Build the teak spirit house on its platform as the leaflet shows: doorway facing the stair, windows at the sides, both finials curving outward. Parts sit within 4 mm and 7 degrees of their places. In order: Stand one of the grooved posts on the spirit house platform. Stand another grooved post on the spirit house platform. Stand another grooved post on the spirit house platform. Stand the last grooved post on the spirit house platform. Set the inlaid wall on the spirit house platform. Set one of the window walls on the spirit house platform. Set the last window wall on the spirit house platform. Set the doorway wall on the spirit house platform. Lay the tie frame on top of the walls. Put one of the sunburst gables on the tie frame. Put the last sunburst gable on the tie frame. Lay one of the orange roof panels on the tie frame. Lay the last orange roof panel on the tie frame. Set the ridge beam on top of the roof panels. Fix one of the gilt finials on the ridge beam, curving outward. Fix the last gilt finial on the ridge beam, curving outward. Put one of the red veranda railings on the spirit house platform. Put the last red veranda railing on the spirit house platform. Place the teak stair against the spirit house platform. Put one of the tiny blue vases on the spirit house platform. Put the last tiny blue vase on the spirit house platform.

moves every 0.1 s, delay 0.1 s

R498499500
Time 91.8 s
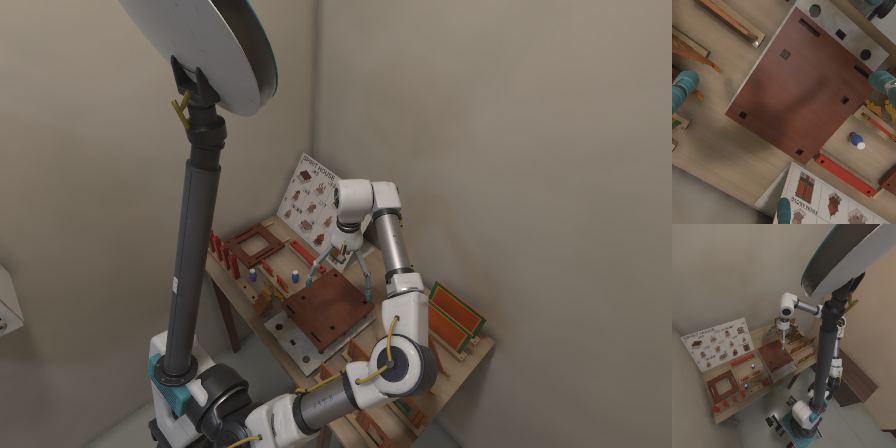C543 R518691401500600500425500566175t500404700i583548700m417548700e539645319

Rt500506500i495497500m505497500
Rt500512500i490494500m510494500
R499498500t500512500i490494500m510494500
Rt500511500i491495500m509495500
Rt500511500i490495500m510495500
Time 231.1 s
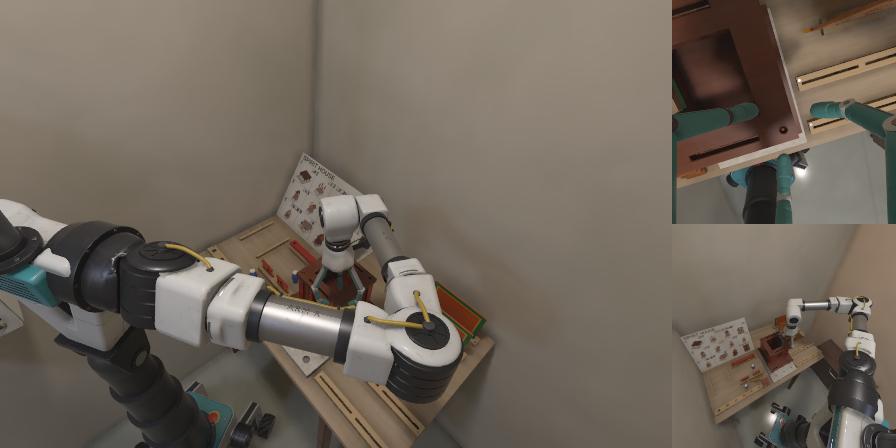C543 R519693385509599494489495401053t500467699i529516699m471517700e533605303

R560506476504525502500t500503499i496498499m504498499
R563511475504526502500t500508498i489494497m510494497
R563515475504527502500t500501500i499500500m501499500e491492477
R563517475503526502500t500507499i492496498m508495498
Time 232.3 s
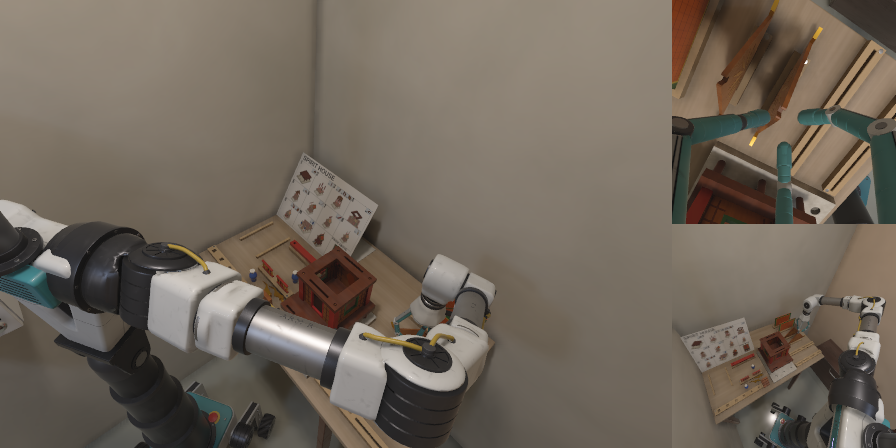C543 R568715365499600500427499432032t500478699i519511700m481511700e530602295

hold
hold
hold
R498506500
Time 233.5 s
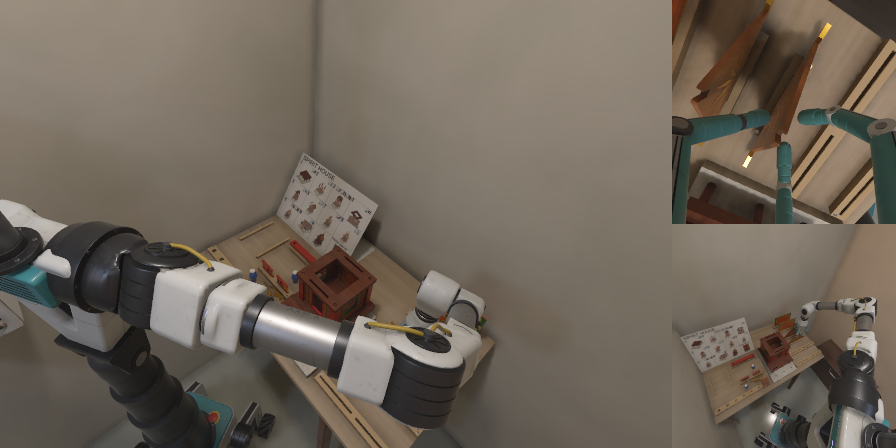C543 R568728365500600499426500432032t500478699i519511700m481511700e532605300

hold
hold
Rt500504500i496497500m505497500
hold
Rt500504500i496497500
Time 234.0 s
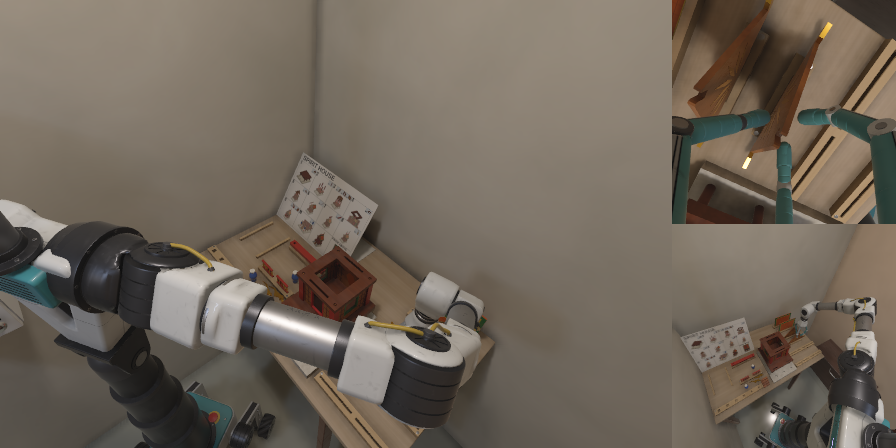C543 R568728365500600499426500432027t500480699i517510700m483510700e532605300

Rt500504500i496498500m505497500
R499498500t500504500i496498500m505497500
Rt500504500i496498500
Rt500504500i496498500m505497500
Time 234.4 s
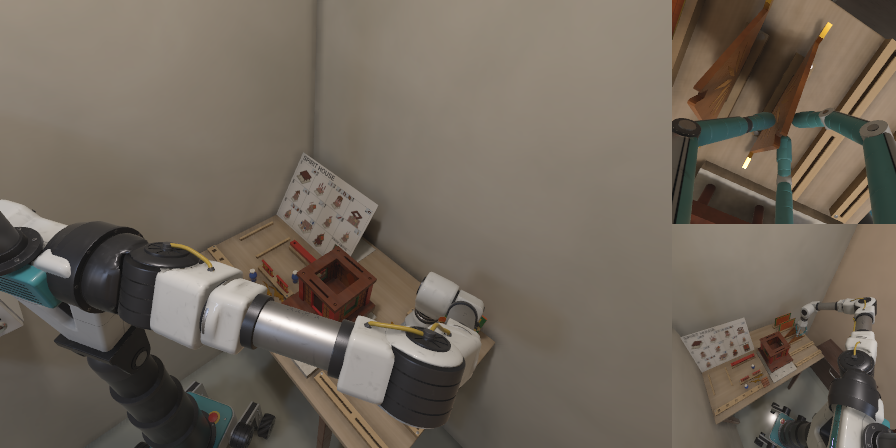C543 R568728365500600499426500432015t500485699i512507700m489506700e532605300

Rt500504500i496498500m505497500
Rt500504500i496498500m505497500
Rt500499500i496497500m505497499
Rt500499500i496497500
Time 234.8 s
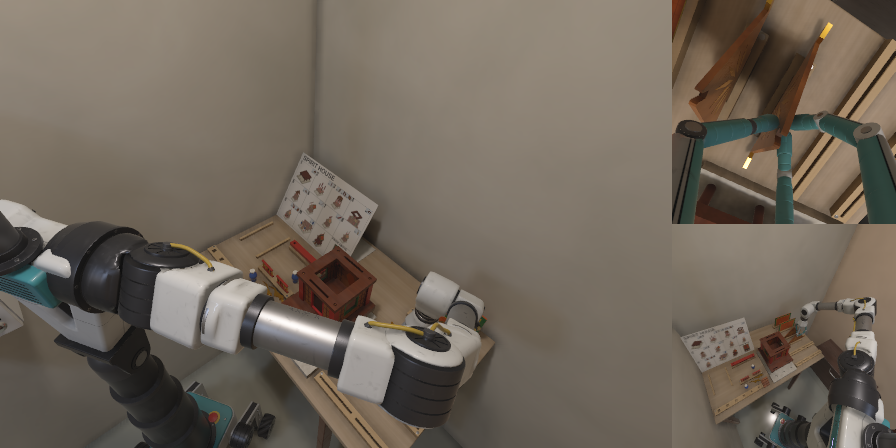C543 R568728365500600500426500432006t500488700i508505700m494504700e532605300

Rt500503499i498498499
Rt500509497i493496496m508495496
Rt500512496i488494494m513492494
R498494499t500512496i487492494m514491493
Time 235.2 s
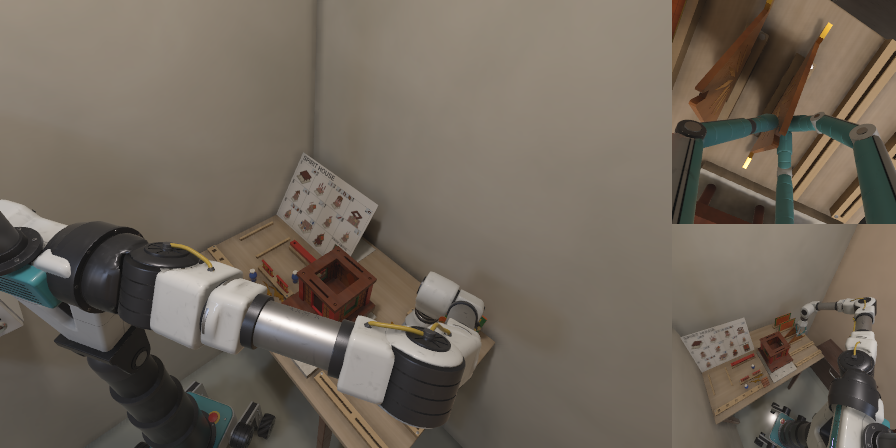C543 R568728365500600499426500432003t500489699i506504699m496504699e532605300

R498487499
R498478499
R498470500
R498461500
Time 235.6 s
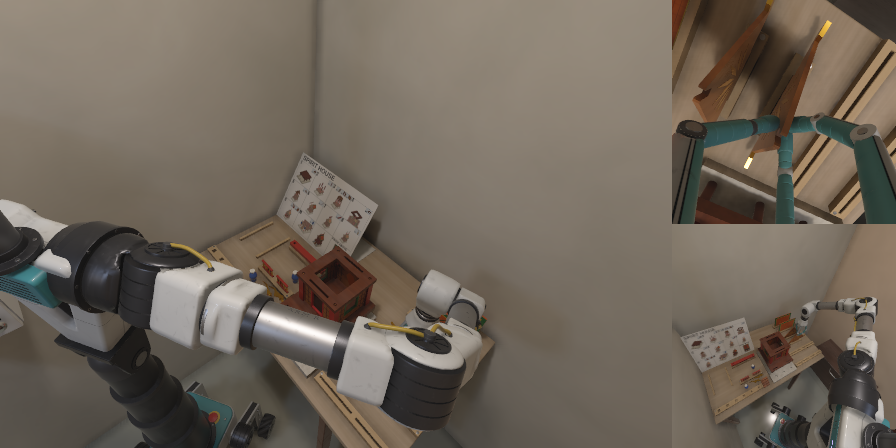C543 R568724365500600500426500432002t500489699i505503699m497503699e531603297

R497449501e494492484
R496440503e493493482
R494435505
R491434509
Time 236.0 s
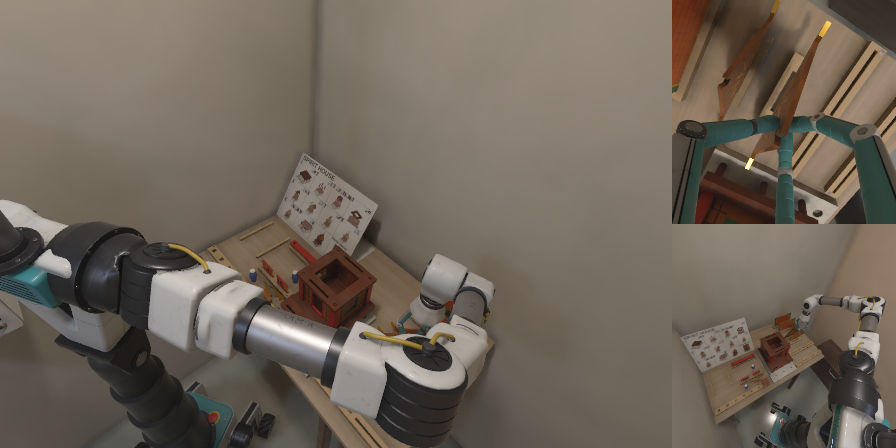C543 R567708366500600500426500433002t500489699i505503699m497503699e528600291

R487435513
R482437518
R478440524
R473445530
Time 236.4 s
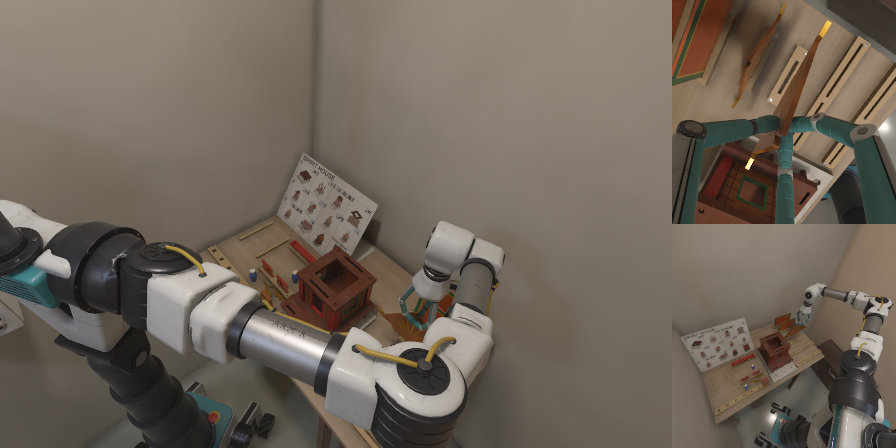C543 R563686371501600500426500433002t500489699i505503699m497503699e528598290

R469451535500499500500
R465458540
R462465544
R460472547
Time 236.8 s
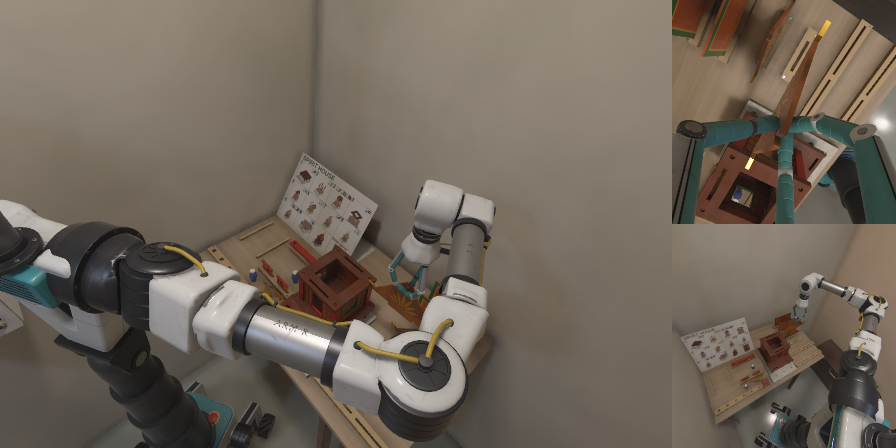C543 R554671383501600500427501432002t500489699i505503699m497503699e531601298

R459480549
R458489551
R458498552
R459505552
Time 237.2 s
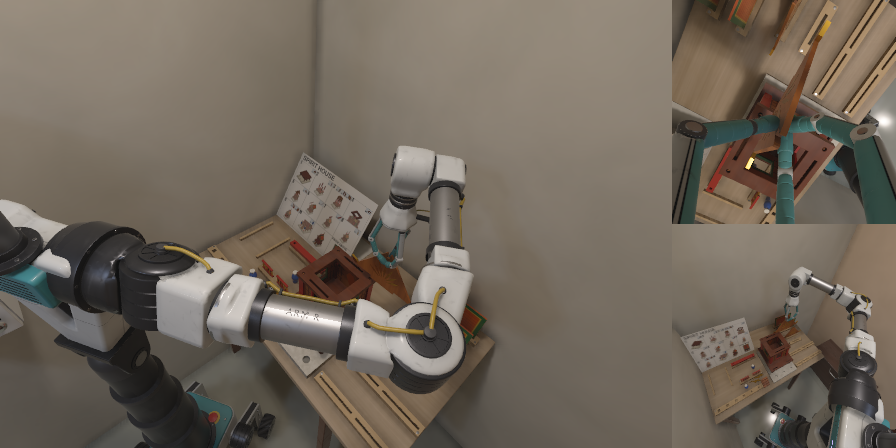C543 R542665400501600500427500432002t500489699i505503699m497503699e536607315

R459510551e503515554
R465514544500501500500e500513546
R473515533
R483514519
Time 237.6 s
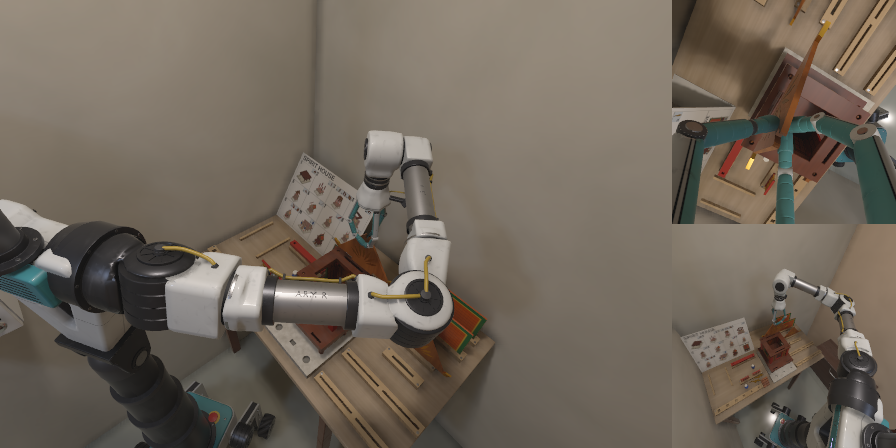C543 R530669417500600499426500432002t500489699i505503699m497503699e537612332

hold
hold
hold
hold
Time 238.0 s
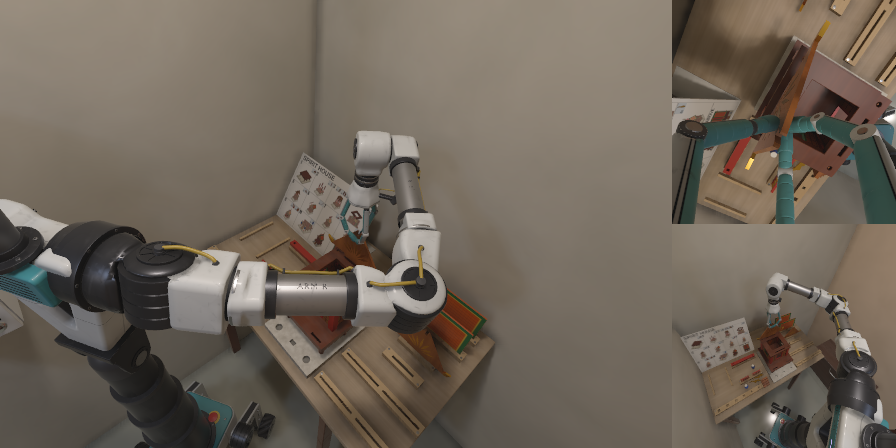C543 R527672421500600500426500433002t500489699i505503699m497503699e537613334

hold
R498501499501501500500
R497503499501503499500
hold
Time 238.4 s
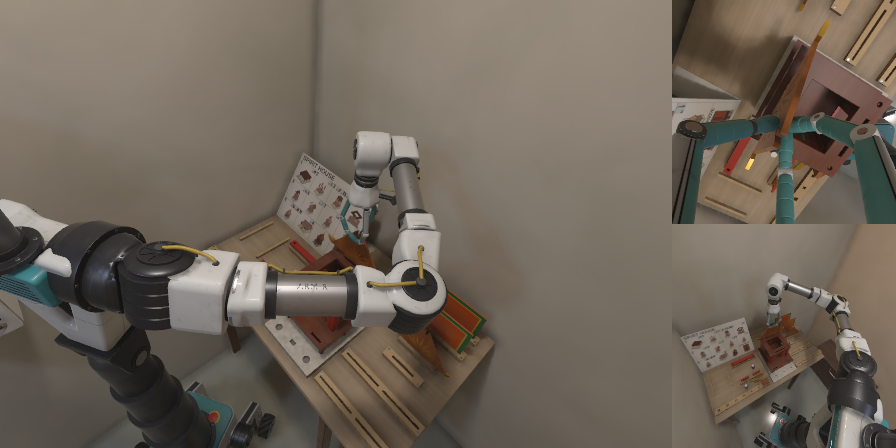C543 R527673421500600500426500433002t500489699i505503699m497503699e537614333

hold
hold
hold
R498500499
R498501499
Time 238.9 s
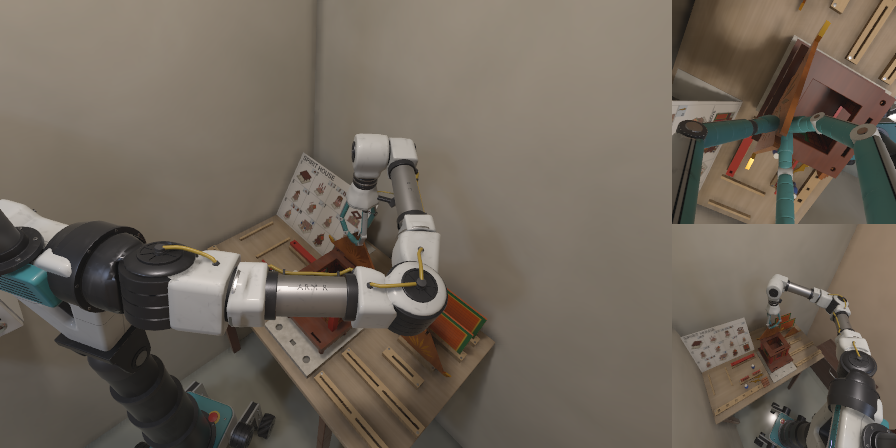C543 R527673421501600500424501435002t500489699i505503699m497503699e537614333

R499503499
R499504499
R499505499
R498505499
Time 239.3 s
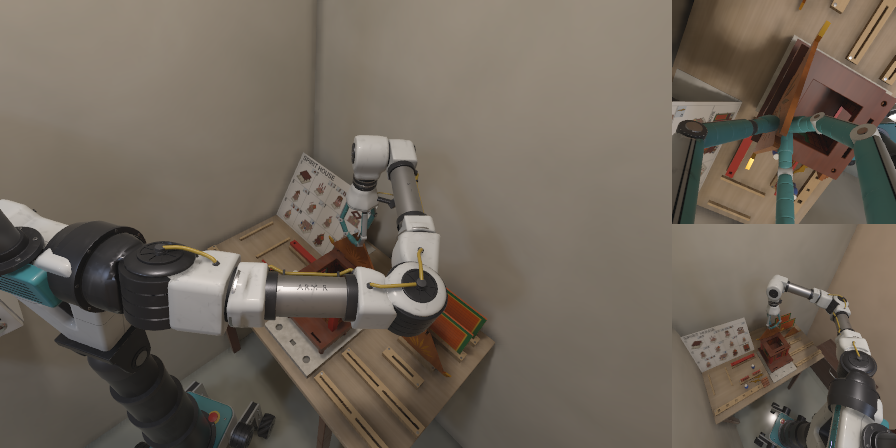C543 R527675421501600500424501435002t500489699i505503699m497503699e537614333

R498505499
R498505499
R498504499
hold
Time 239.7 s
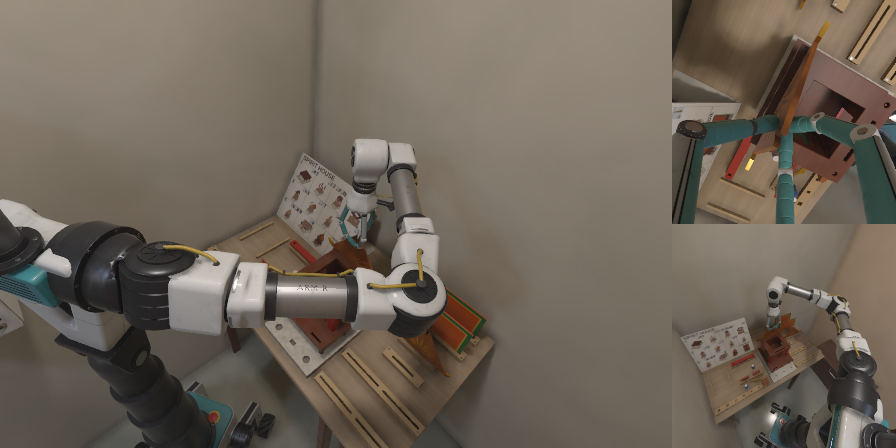C543 R527677421501600500424501435002t500489699i505503699m497503699e537614333

Rm512490494
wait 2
Rt500505498i494496497m506495497
Rt500501500i500500501m501500500
Rt500499500i501501500m499501500
Rt500499500i501501500m499501500
Rt500498500i502501500m498501500
Rt500497500i502501500m498501500
Rt500492500i508504500m489505500
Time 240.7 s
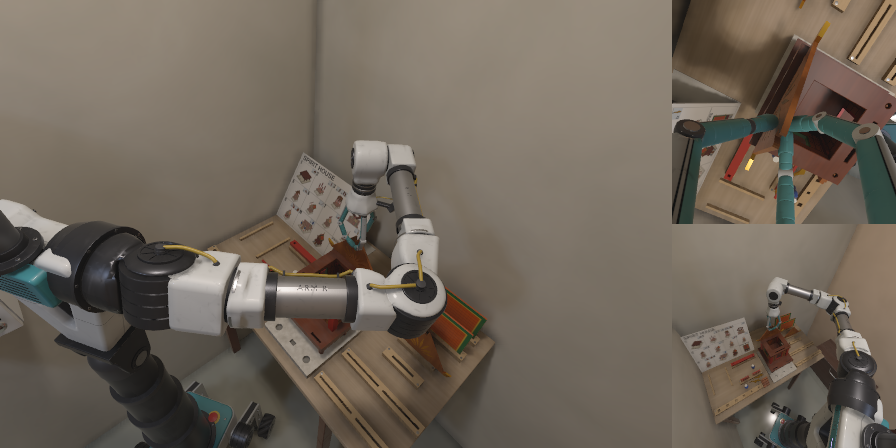C543 R527678421501600500424501435007t500486699i508505699m495505699e537614333

Rt500494500m490504500
Rt500498500i506503500
hold
R499493499
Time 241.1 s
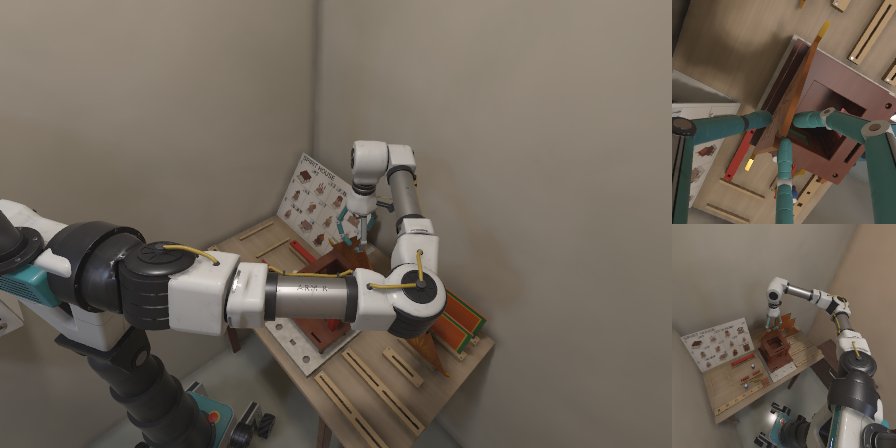C543 R527678421501600500424501435024t500481699i515509699m485509699e537614333

R499483499
R498475499
R498472500
R498477500
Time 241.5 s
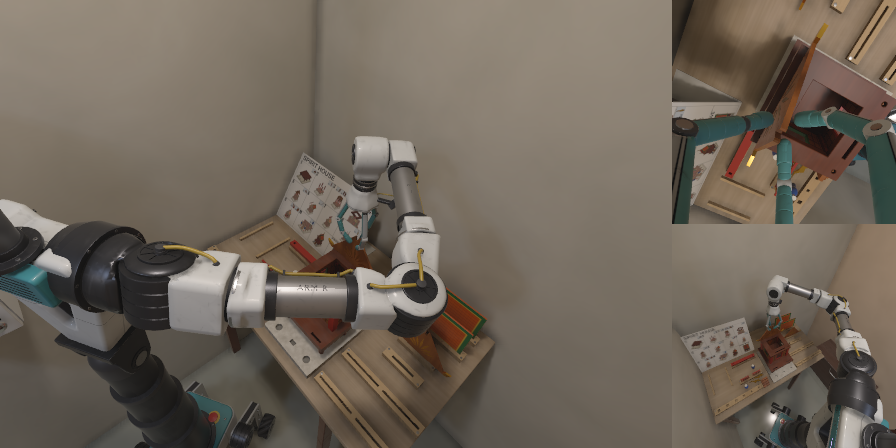C543 R527673421501600500424501435024t500482699i515509699m484509699e537613333

R498485500
hold
hold
hold
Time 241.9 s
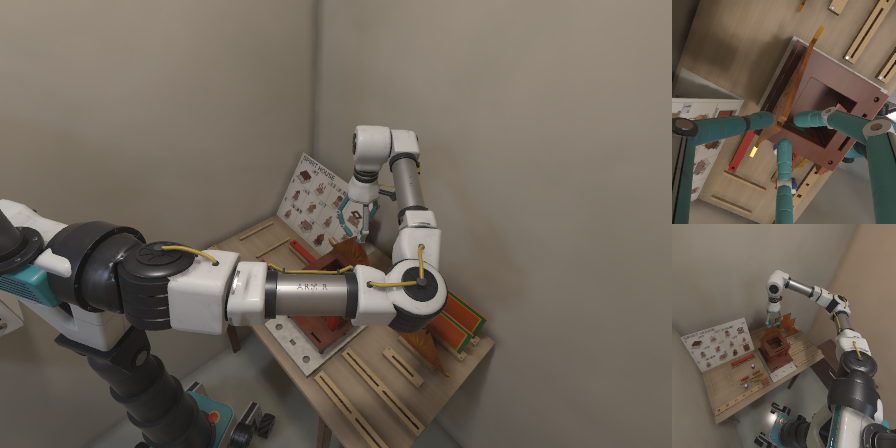C543 R527668421501600500424501435024t500482699i515509699m484509699e537613334

hold
R503496488t500496500i504502500m496502500
R507496476
R514504460
R518516449
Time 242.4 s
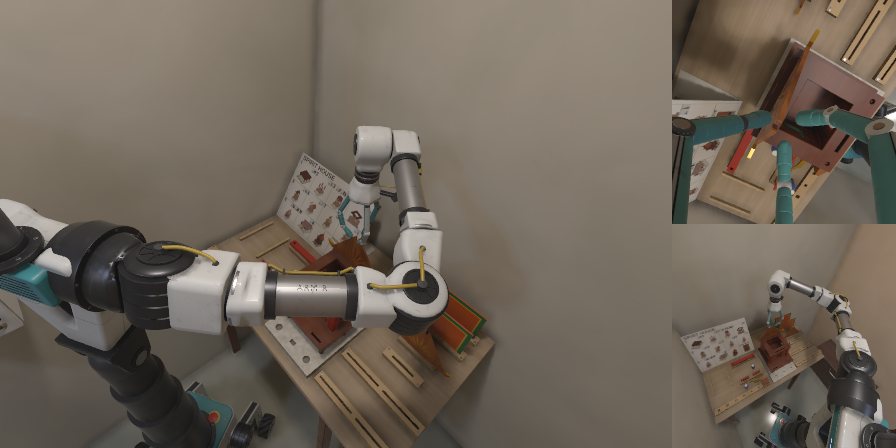C543 R528668416501600500424501435031t500478699i519511699m481511700e537611327

R521527444
R522533443500499501500
R526537446
R531538451
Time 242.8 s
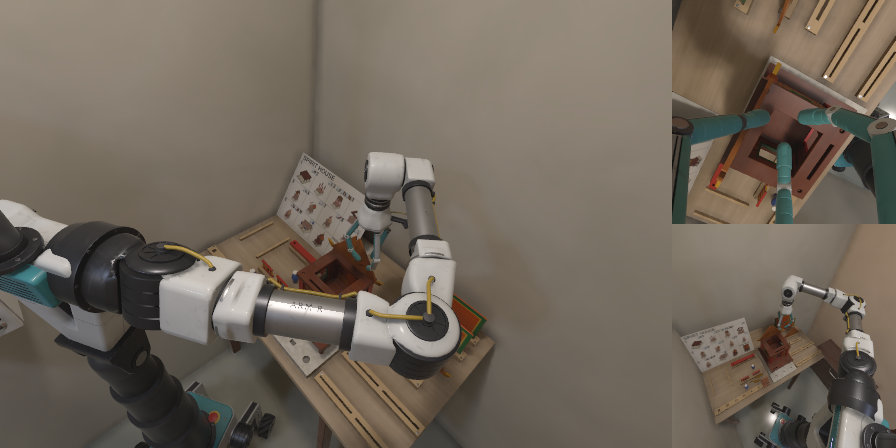C543 R535677398501600501425501434032t500478699i519511699m481511700e534605307

R537539458
R543540464
R549540472500499500500
R554539479
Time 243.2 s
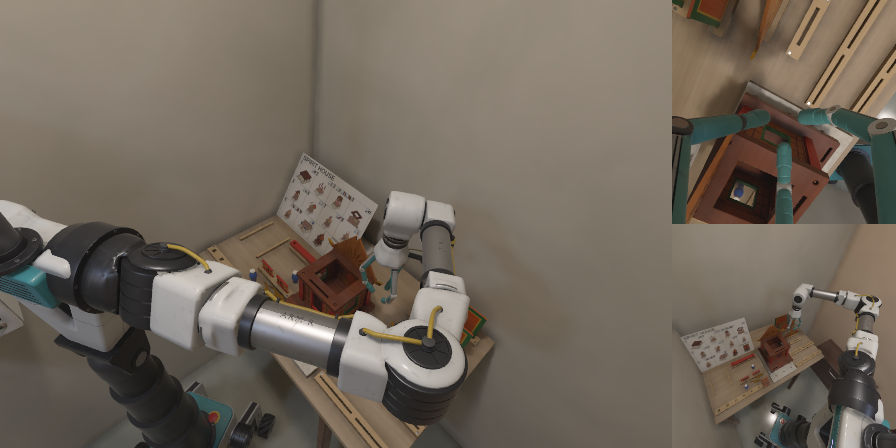C543 R547691384500600500425500434032t500478699i519511699m481511700e531601298

R557538487
R558538492
R558538494500499499500
R555537495
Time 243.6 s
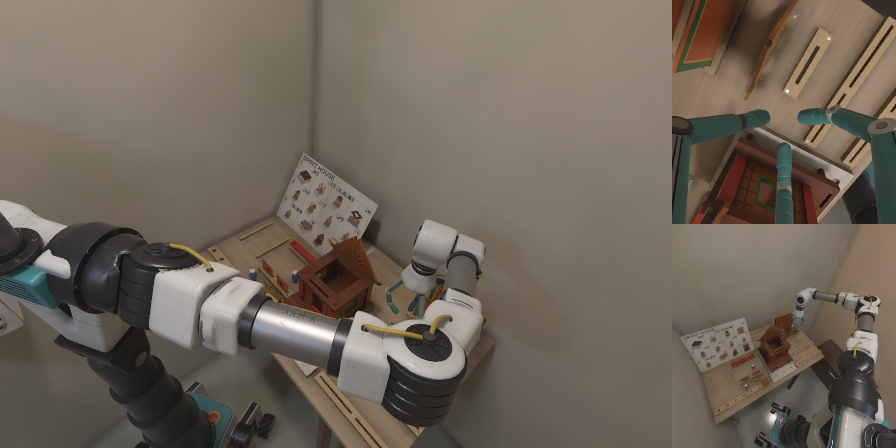C543 R567704379499600500426500433032t500478699i519511699m481511700e533604302

R543534496
R528528497
R514518498
R505508499
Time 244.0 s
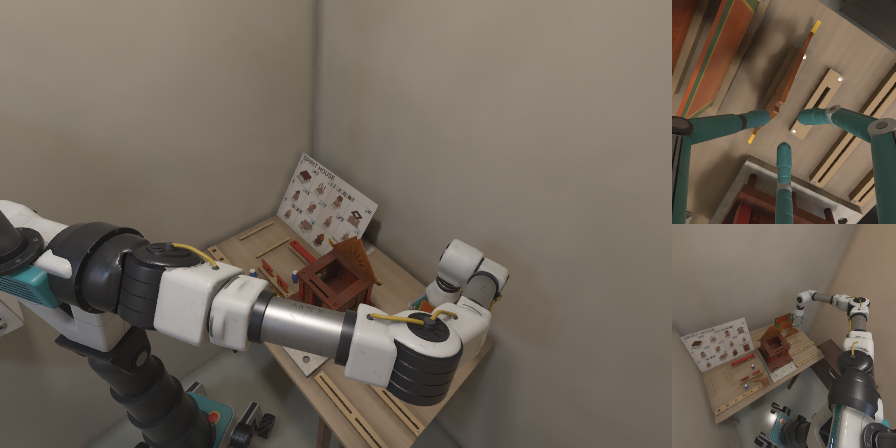C543 R581716377499600500426499432032t500478699i519511699m481511700e534609308

hold
hold
hold
R498505500
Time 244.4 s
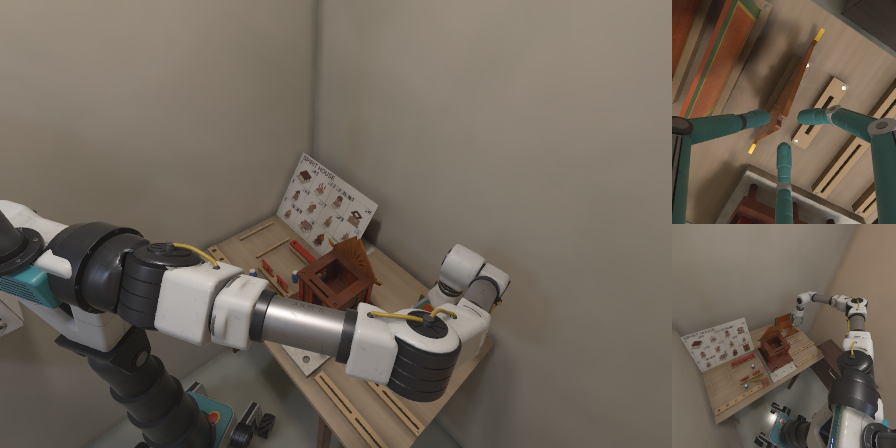C543 R582717378500600500426500432032t500478699i519511699m481511700e534610309

R497512500
R497519500
R498522500
R498521499
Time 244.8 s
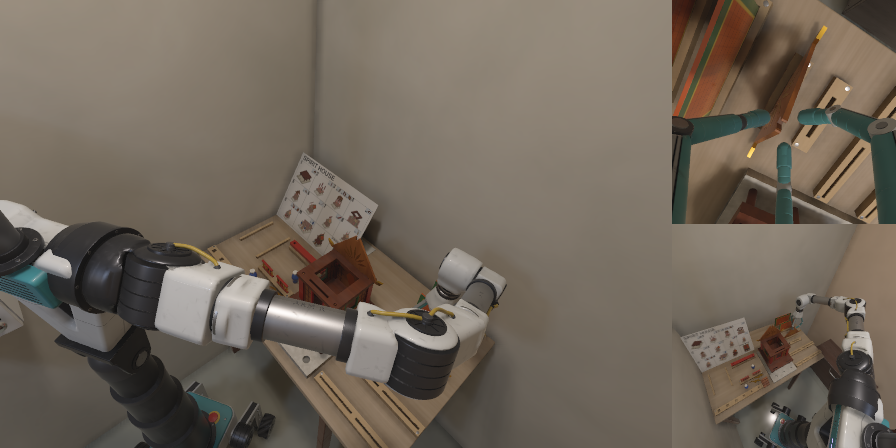C543 R582723378500600500426500433032t500478699i519511699m481511700e535612310

R498518499
R499511499
hold
hold
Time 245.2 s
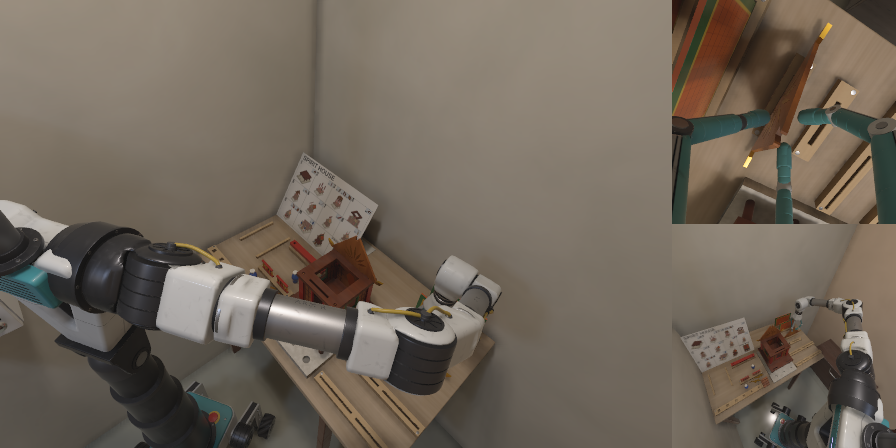C543 R582728378500600500426500433032t500478699i519511699m481511700e535613312

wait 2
Rt500504500i496498500m504497500
hold
Rt500504500i496498500m504497500
Rt500504500i496498500m505498500
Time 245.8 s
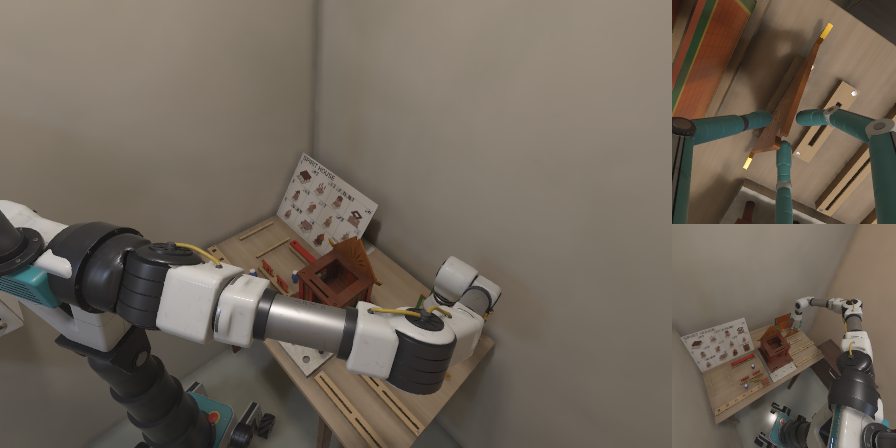C543 R582728378500600500426500433024t500481699i516509699m484509700e535613312

Rt500504500i496498500m505498500
Rt500504500i496498500m505498500
Rt500504500i496498500m504497500
Rt500504500i496498500m504497500
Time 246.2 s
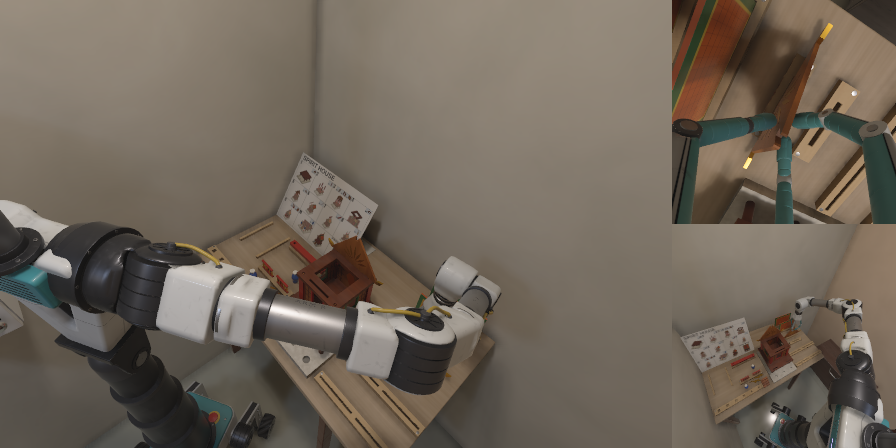C543 R582728378500600500426500433014t500486699i512507699m489506700e535613312

Rt500504500i496498500m504497500
Rt500504500i496497500m505497500
Rt500499500i496497500m505497500
Ri500499500m505496499
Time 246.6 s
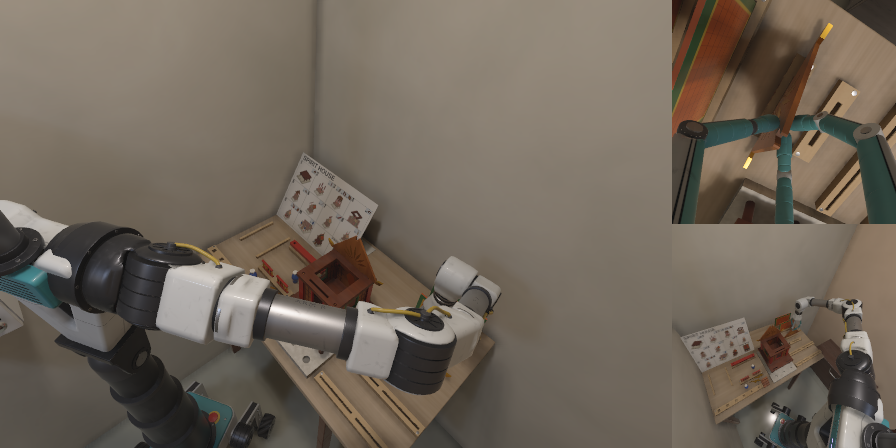C543 R582728378500600500426500433007t500489700i508505700m493505700e535613312

Rt500505498i496497498m504496497
Rt500511497i491495496m509494495
Rt500514496i487492494m513492493
Rt500512496
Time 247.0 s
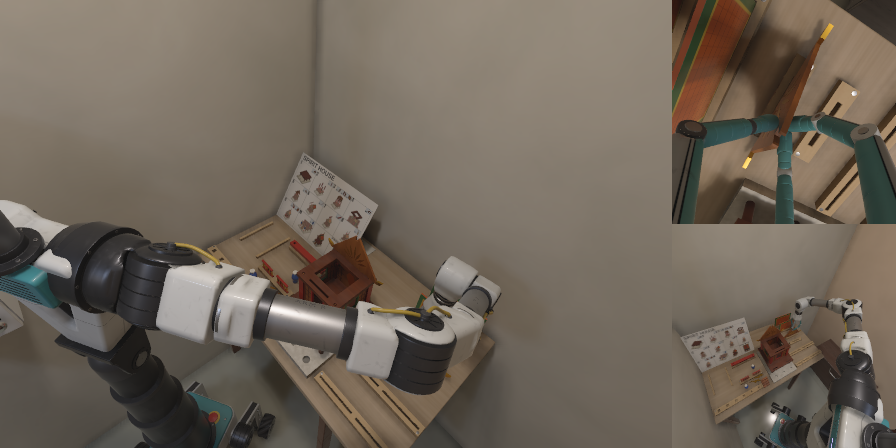C543 R582728378500600500426500433003t500489699i506504699m496504699e535613312

R498494499m513490493
R498486499m512490494
R497477499m512491494
R495470499
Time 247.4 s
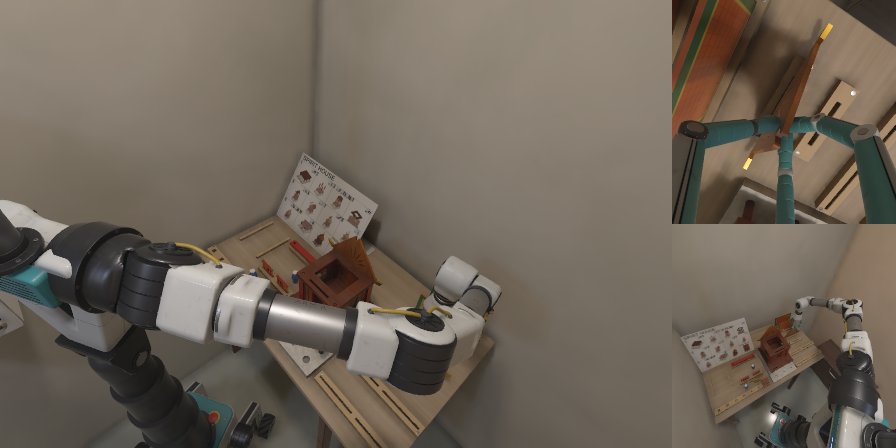C543 R582726378500600500426500432002t500490699i505504699m496504699e535612311

R488462497
R480454494
R471447491
R465443488e492478469
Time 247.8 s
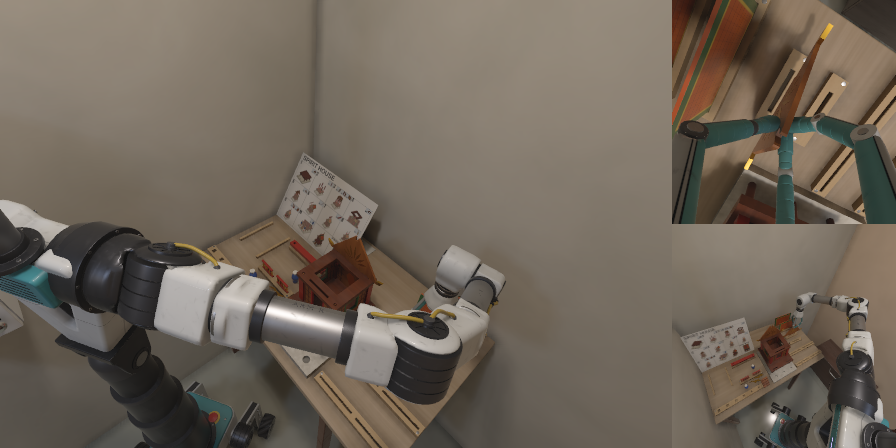C543 R578714377501600500426501433002t500490699i505504699m496504699e533605304

R461442488e490480469
R459444487e489483470
R459445487e488484471
R459445487i488492494m511491495
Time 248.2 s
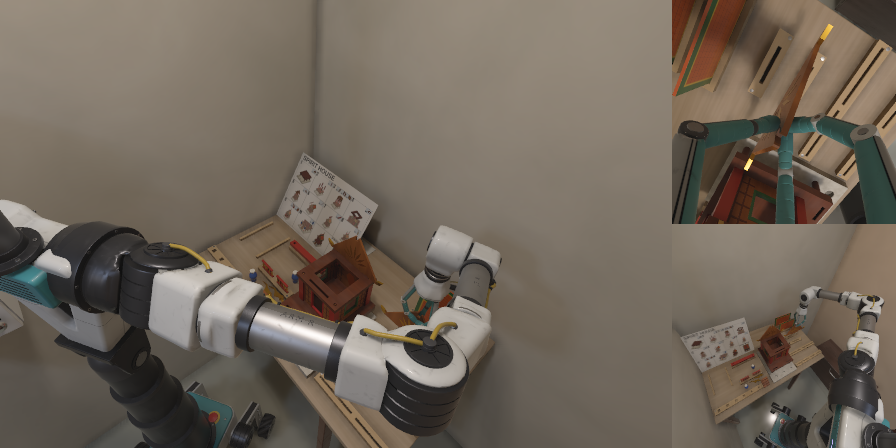C543 R566695373501600500426501433002t500490699i505504699m496504699e529598292

R458445488
R456446489
R453449492
R450452496
